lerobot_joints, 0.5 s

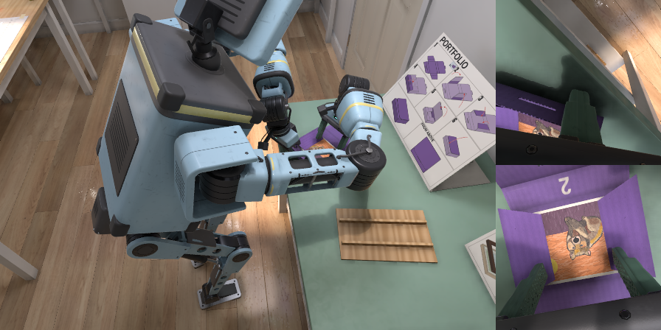R joints 109 15 -86 80 93 -101 53, 486 -60 30, -33 -8 -94, -22 98 -1, 79. L joints 117 7 -102 122 64 -82 131, 349 -43 22, 23 -11 -97, -22 96 -16, 0. Torso joints 329. Base. Camera -15 -711 918, 19 60 -78, 92 -38 -6
{"right_j1.pos": 109.4, "right_j2.pos": 14.9, "right_j3.pos": -86.1, "right_j4.pos": 80.0, "right_j5.pos": 93.4, "right_j6.pos": -100.8, "right_j7.pos": 53.4, "right_grip.pos": 72, "left_j1.pos": 116.7, "left_j2.pos": 7.3, "left_j3.pos": -102.3, "left_j4.pos": 121.7, "left_j5.pos": 63.6, "left_j6.pos": -82.3, "left_j7.pos": 131.5, "left_grip.pos": 0, "t1.pos": 329.2, "forward.pos": 0.0, "left.pos": 0.0, "turn_left.pos": 0.0}

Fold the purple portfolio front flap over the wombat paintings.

{"right_j1.pos": 108.9, "right_j2.pos": 15.0, "right_j3.pos": -86.4, "right_j4.pos": 79.8, "right_j5.pos": 93.1, "right_j6.pos": -100.4, "right_j7.pos": 52.9, "right_grip.pos": 72, "left_j1.pos": 115.3, "left_j2.pos": 8.9, "left_j3.pos": -102.3, "left_j4.pos": 120.9, "left_j5.pos": 64.2, "left_j6.pos": -80.0, "left_j7.pos": 129.0, "left_grip.pos": 0, "t1.pos": 328.9, "forward.pos": -0.1, "left.pos": 0.0, "turn_left.pos": 0.0}
